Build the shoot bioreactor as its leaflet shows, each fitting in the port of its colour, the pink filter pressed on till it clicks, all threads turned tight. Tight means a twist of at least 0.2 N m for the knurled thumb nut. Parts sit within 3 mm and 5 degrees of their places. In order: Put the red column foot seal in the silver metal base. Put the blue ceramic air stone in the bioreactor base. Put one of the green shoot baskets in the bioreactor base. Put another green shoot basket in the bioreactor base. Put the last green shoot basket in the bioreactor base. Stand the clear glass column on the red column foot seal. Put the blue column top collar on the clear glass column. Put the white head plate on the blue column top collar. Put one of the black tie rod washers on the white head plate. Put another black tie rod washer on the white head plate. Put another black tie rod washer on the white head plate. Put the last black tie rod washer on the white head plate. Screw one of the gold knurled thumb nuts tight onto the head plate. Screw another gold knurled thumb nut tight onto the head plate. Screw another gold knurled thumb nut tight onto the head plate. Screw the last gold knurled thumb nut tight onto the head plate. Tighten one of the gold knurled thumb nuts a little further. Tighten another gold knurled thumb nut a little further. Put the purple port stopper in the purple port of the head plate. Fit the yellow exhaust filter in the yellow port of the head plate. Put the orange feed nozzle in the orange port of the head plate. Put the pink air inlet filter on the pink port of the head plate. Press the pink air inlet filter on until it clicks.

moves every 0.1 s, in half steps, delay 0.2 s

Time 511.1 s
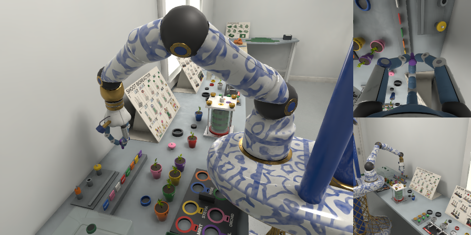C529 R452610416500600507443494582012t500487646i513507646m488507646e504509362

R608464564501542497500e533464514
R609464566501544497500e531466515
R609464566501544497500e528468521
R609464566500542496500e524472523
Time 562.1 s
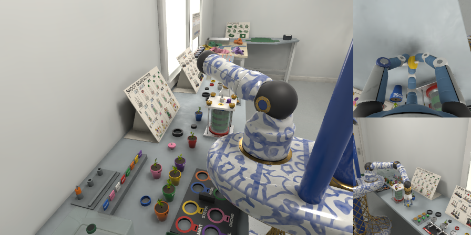C529 R570641526500600500509500400016t500485646i514508646m485508646e530552461

R500502500
R499504503
R501506502
R500508500
R499508498
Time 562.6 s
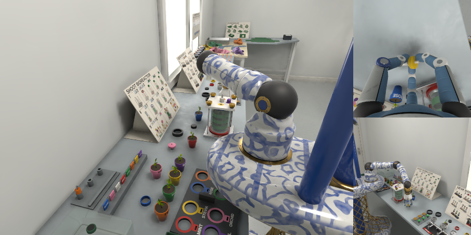C529 R570641527500600500509500400016t500485646i514508646m485508646e530553461

R500506500
R500506500
R500506500
R500506500
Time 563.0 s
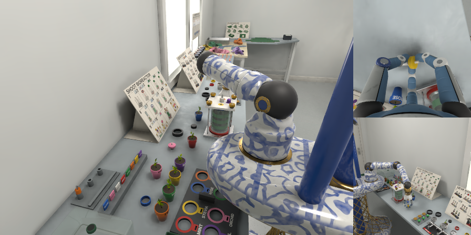C529 R570643527500600500509500400016t500485646i514508646m485508646e530554461

R500506500
R500506500
R500506500
R500506500
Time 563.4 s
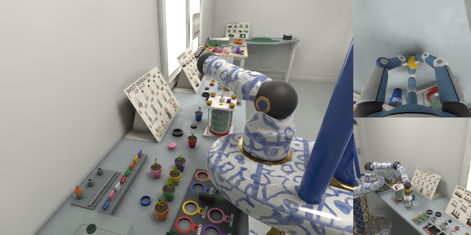C529 R570644526500600500509500400016t500485646i514508646m485508646e531554461

R500508500
R500506500
R500500500i494495497m508496496
hold
